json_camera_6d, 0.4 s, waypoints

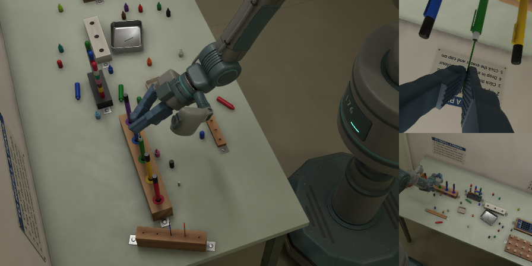R -149 -17 1228, -78 54 30, 33 78 -53, 2. Base. Camera 1217, -1 -55 -83
{"arm": {"position": [-0.149, -0.017, 1.228], "rotation": [0.525, 0.312, 0.792, 0.335, 0.780, -0.529], "gripper": 0.002}, "base": [0.000, 0.000, 0.000]}

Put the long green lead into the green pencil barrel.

{"arm": {"position": [-0.149, 0.001, 1.255], "rotation": [0.525, 0.312, 0.792, 0.334, 0.780, -0.529], "gripper": 0.000}, "base": [0.000, 0.000, 0.000]}
